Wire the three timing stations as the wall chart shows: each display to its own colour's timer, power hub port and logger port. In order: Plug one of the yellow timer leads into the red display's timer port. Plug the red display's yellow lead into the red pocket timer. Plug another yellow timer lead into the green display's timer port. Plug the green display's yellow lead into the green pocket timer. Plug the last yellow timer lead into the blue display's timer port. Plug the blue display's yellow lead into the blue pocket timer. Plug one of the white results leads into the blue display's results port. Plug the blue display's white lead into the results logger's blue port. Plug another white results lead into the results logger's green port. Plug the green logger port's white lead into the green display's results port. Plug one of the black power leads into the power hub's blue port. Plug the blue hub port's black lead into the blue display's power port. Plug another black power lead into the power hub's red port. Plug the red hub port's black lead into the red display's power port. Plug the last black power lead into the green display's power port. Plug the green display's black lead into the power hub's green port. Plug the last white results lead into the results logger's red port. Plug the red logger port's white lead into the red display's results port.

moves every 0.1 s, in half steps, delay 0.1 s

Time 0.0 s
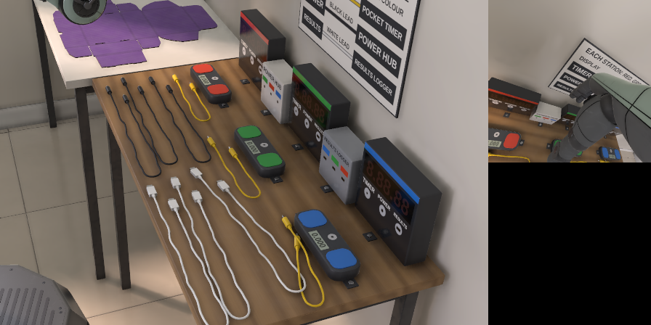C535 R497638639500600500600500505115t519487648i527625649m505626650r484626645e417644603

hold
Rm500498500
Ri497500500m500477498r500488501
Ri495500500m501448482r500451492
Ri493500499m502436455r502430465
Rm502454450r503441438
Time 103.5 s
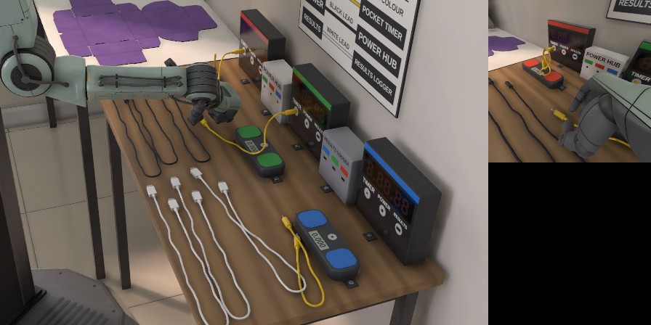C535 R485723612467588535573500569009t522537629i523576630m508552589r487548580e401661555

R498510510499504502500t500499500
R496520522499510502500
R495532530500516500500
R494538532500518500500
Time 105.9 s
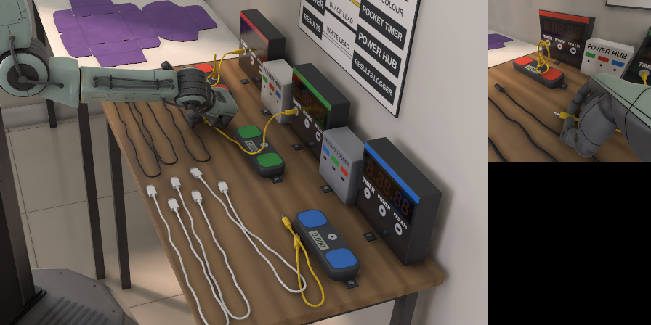C535 R484729620471588538580501559000t522542628i525566630m508552581r487549572e397662555

Rr500501497
Rt501504498m500501497r500501497
hold
hold
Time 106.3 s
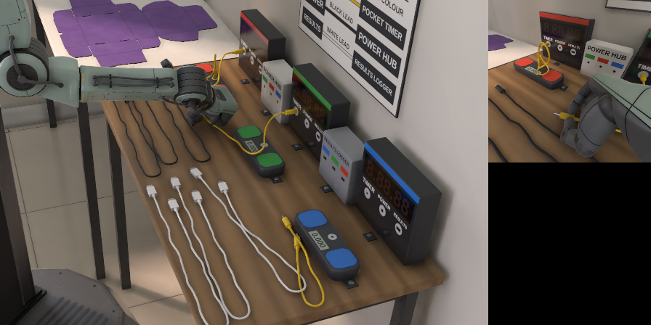C535 R484729620471588538580501559000t522542628i525566630m508553577r487550569e397662555

R503478499499500497500t501506497i501495497r500501499
R507460494495500496500t502510496i502491495m500500501r500501500
R518460485480498484500t502514493i503487492
R533466476464496471500t502517491i503484490m500501500
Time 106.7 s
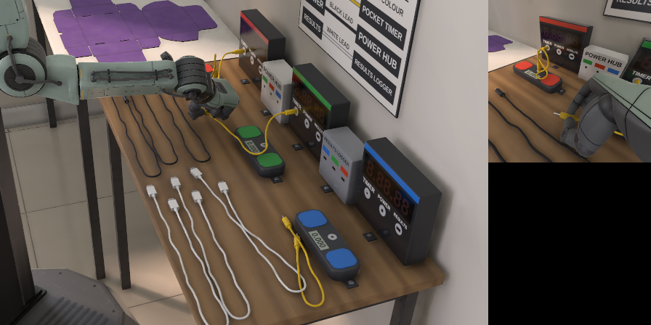C535 R486723618476592532580500560000t522542628i525566630m508553577r487551568e396662555

R544470469454494463500t503520489i504481488
R547476466449494460500t504523486i505478484m500500499r500501499
R548478464448494457500t504526484i505476482
R546480464448494457500t504527483i506475481m500500499
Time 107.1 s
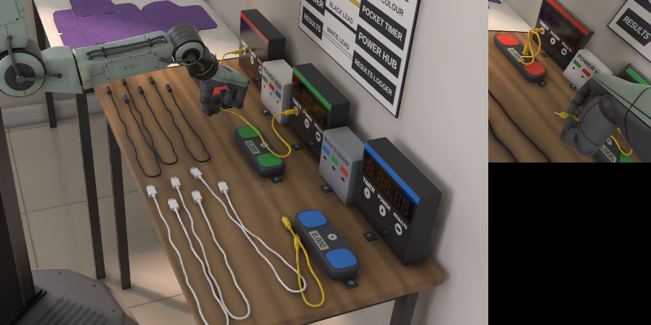C535 R497717608505600495577499563000t522543628i525566631m508554576r487552568e395662556

R545484466450496458500
R543488465452496456500
R540490466455496460500
R537494469458498463500
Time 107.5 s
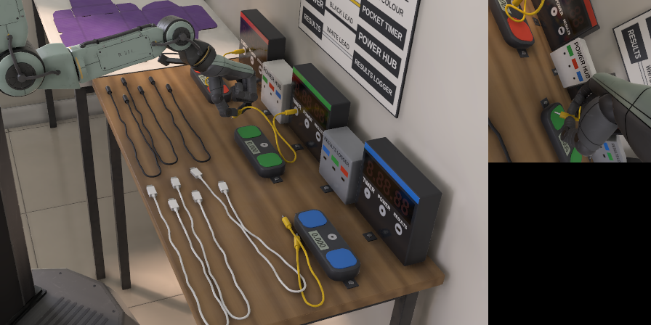C535 R508714599535585462575499566000t522543628i525566631m508554576r487552567e393662556

R537494471460498464500
R534496472462496464500
R531498475467498468500
R529500474468498471500
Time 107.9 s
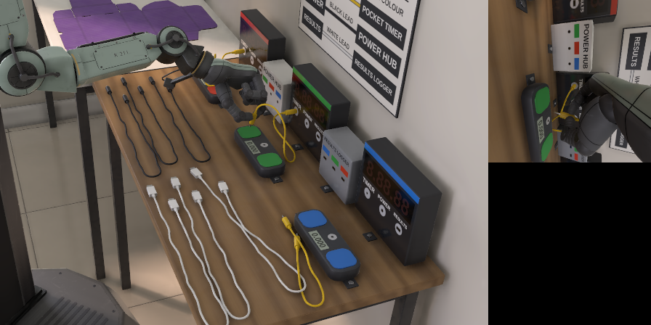C535 R517711592554560442574498567000t522543628i525567631m508554576r487552567e394662556

R527500478471498474500
R522500482478498479500
R513500488486498486500
Rt504525484i506475481
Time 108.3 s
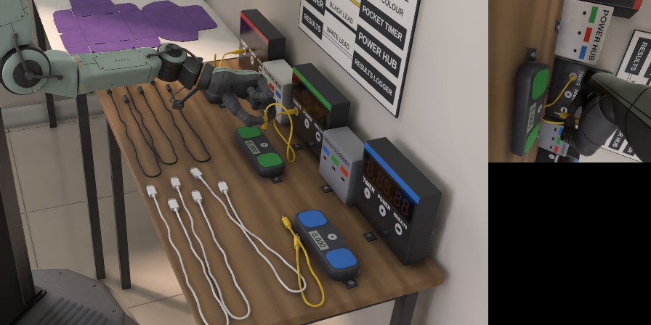C535 R522710588563540434573498568000t522543628i525567631m508554576r487552567e396662557

Rt503521487i505478484m500500498r500500499
R500500500498500499500t502517490i504482488m500501497r499501497
Rt502513493i503486491
Rt502512494i503487492m500501500r500500499
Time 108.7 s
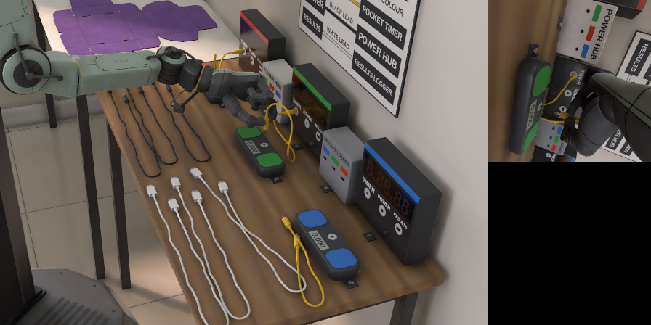C535 R522710587564539433573498568000t522543628i525566631m508555573r486552565e396662558

R500510500503500499500m500499502r500500501
R498526499505500498500
R496534499503500497500
R498530499
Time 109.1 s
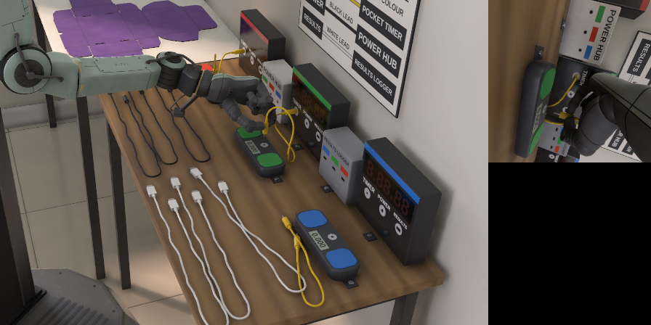C535 R522715587564539434573495568000t522543629i526566631m508554575r486553566e396662558

R500524500503500499500
R500520500r500499501
R498516499t501514493i501486492
Rt502515492i502484491m500500501
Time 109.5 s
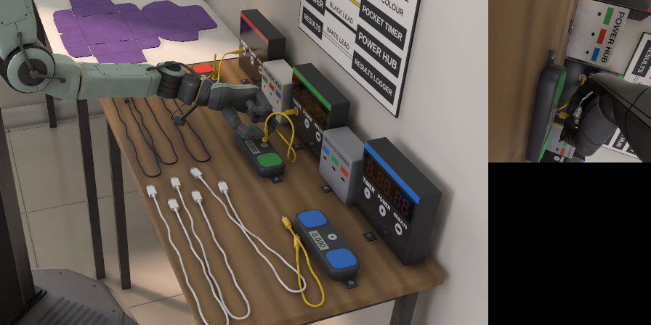C535 R522719587564540435573494568000t522543629i527567631m508554575r486552567e398662559

Rt503518490i502482488
R499504497t504521488i503479486
Rt504524486i505477484
Rt505526484i506475482
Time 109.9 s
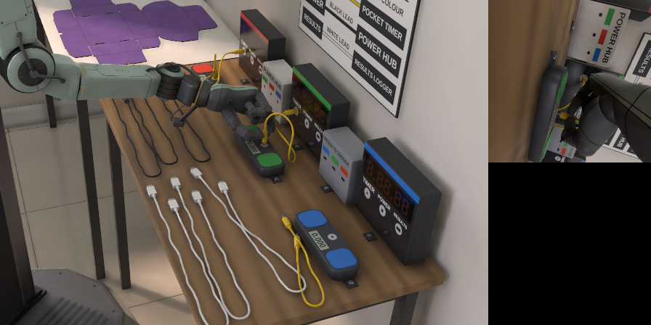C535 R522719587564540435573494568000t521543628i525566631m508554576r486552567e398662559

R500506500t506528482i507472479
R500514500501500498500
R500520500504500500500
R501522498508498501500t506529481
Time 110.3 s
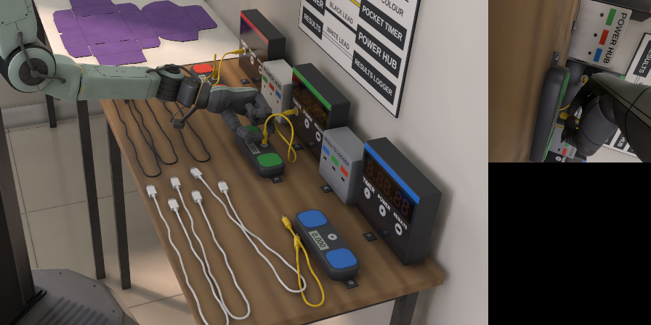C535 R522720587565540435573492568000t520543629i525566632m508554576r486552567e398662559

R501524498509498504500
R501526498508500507500
R501520498508500507500
R501520498
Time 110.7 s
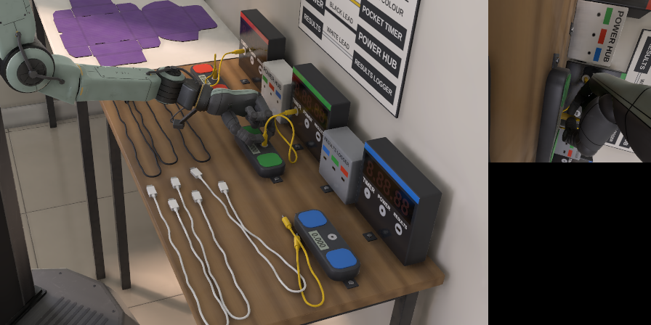C535 R522722587564546439573490568000t519544629i524566632m508554576r486552567e398662559

hold
hold
R500514500496500499500t507527483i506474480m500500501r500500501
R500506500491500496500t505515491i503486489m500499505r501498505
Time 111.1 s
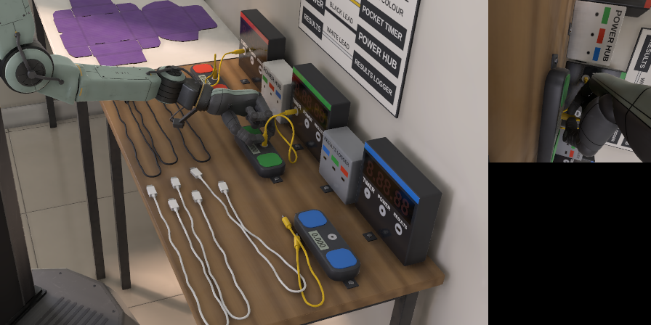C535 R522722587564545438573490568000t519544628i524566632m508554576r486552567e398662558

R497496503488502498500t504499498i500503496m500501508r500500508
R493482508488502498500t503501500i499501499m500499511r500498510
R489464513t502498500i498505499m500499509r500498508
R486446514501498498500t501495501i498508500m500500503
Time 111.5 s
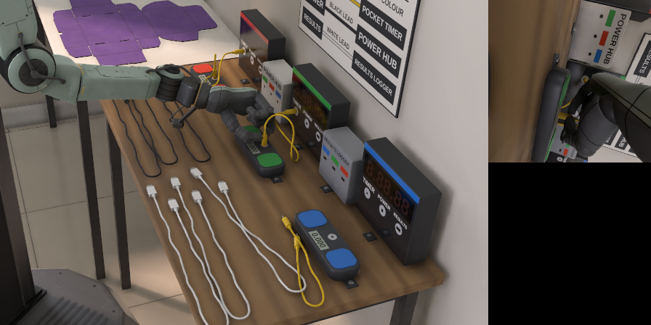C535 R521718589565540435573493568000t522543628i524569630m508553588r486549578e397662558

R484428509510496497500t500494500i499507500m500500502
R486416503515494495500t500496500
R495436479517494500500
R502462456518496504500
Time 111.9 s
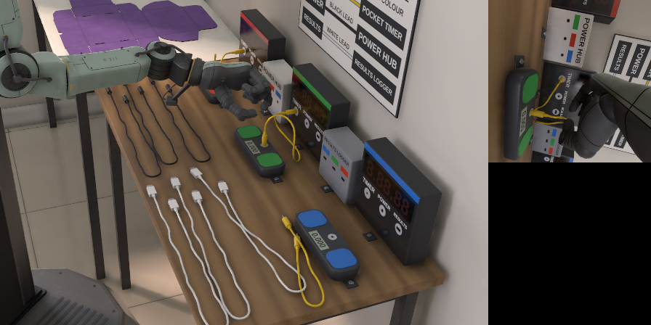C535 R518703589567546442570486570008t522538628i524576630m508553589r486548580e388662553

R506474445517498506500i500499500
R508490443514498509500
R511508442511498511500
R512518440510500512500
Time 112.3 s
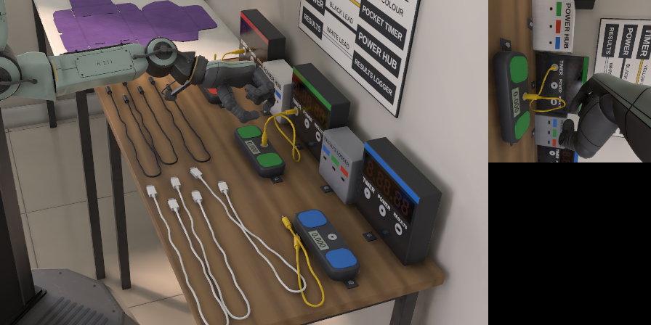C535 R520701576565556449570483570007t522537628i524575630m508553589r486548580e383662551

R512520440510500512500
R513520443510500512500
R511520442508502512500
R511520442508502512500
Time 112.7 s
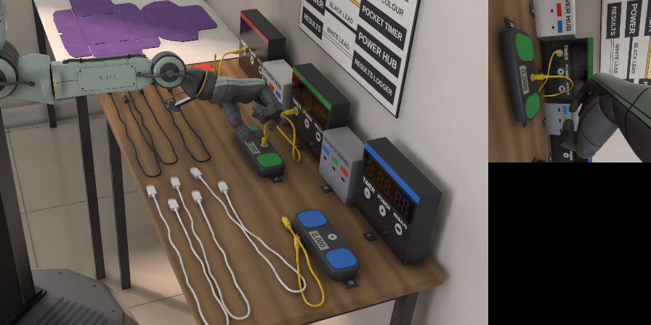C535 R522706563559566454571484568007t522537628i524575630m508553589r486548580e384662552

R512520438510500514500
R514520433511500515500
R515524431513500516500
R517528421515500516500
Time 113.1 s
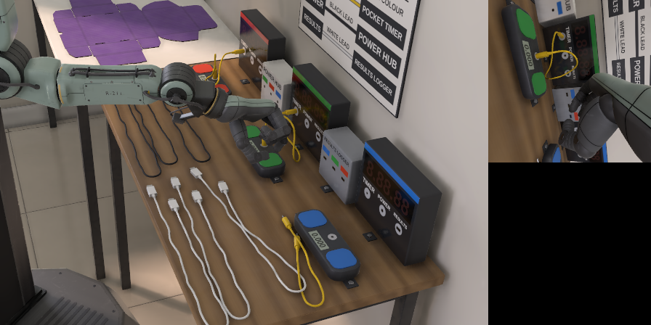C535 R525711549551576460573486567007t522537628i524575630m508553589r486548580e390662553

R521532405516502519500
R522534397518502522500
R522534397518502522500
R519528415515502518500
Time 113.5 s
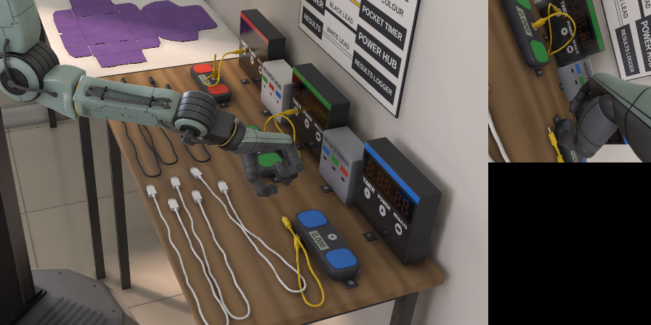C535 R529719528539588471575488565007t522537628i524575630m508553589r486548580e406661548

R514520441510502514500
R506512466505500508500
R501504485
hold
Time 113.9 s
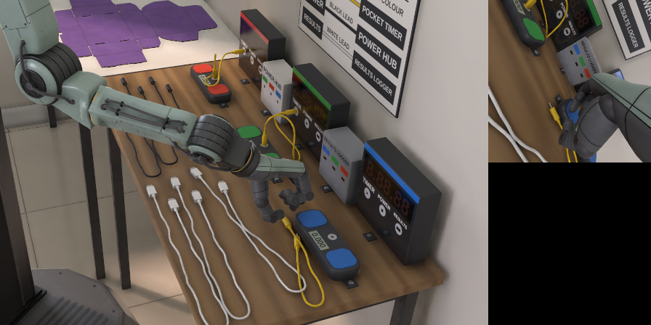C535 R531723519533591476576490564007t522537628i524575630m508553589r486548580e414659543

hold
hold
R501510513500498500500
R501520526500494500500
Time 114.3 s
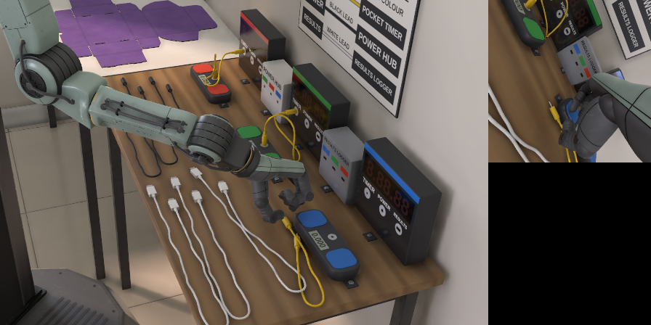C535 R531723520533591476576490565007t522537628i524575630m508553589r486548580e414659543

R500530534499492502500
R500538534499492502500
R500536522
R499528508
